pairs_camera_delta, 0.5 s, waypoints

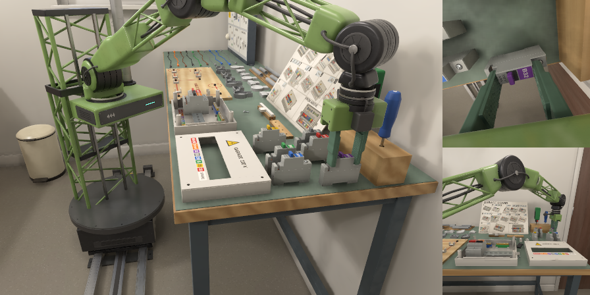R 262 33 657, 1 89 45, 98 -9 15, 45. Base. Camera 377, 0 -90 -45

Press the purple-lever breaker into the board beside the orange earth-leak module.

position x=+0 y=+0 z=+0 rotation rx=-0.3 ry=-0.5 rz=+0.4 grip=-7 | base forward=+0 left=+0 turn_left=+0.0
